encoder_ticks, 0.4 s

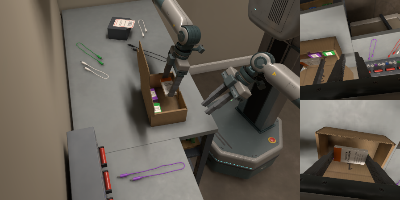R joints 90 15 -102 101 72 -83 106, 612 -15 110, 25 -8 -97, 30 95 0, 98. L joints 56 54 -64 137 40 -81 59, 571 201 158, 61 -20 -77, 30 95 -1, 29. Torso joints 726. Base. Camera 1112 706 983, -33 -58 -74, -87 49 1
3067,2223,890,3203,2871,1109,3257,98,2682,2657,1315,3611,2502,1124,2721,29,726,0,0,2048

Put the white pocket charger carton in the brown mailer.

2988,2209,840,3158,2786,1168,3267,96,2682,2657,1315,3612,2502,1124,2721,29,726,0,0,2048
